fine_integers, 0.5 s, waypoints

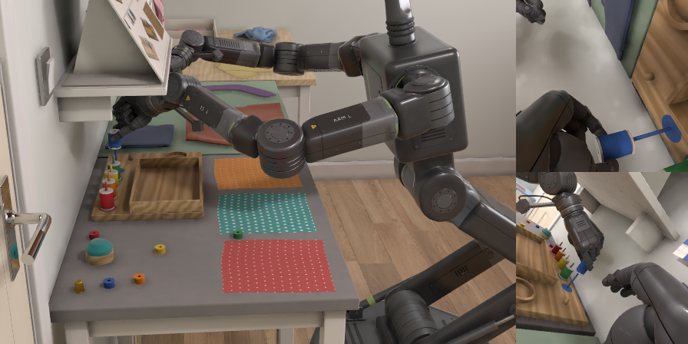R 641 -260 909, 27 50 -82, 39 72 57, 96, tips 15 -12 123, 21 106 124, 4 106 125, -13 107 122, -28 104 102. L 750 -26 891, 79 13 -60, -17 99 0, 13, tips 15 -27 124, 15 -66 125, 7 -45 62, -10 -42 56, -22 -42 51. Base. Camera 580 1683 1478, -9 -92 -38, -99 10 0
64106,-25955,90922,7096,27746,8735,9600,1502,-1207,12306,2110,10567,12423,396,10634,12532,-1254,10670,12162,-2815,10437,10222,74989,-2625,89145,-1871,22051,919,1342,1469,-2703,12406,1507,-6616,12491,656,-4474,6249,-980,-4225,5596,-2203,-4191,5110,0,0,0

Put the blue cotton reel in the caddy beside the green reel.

64093,-25938,90938,7094,27750,8718,9600,1492,-1200,12307,2113,10562,12425,393,10631,12533,-1256,10666,12164,-2816,10434,10224,74959,-2687,86737,-1865,22055,926,0,1612,-3746,12125,1661,-5549,12211,658,-4476,6241,-987,-4241,5568,-2172,-4192,5113,0,2,3
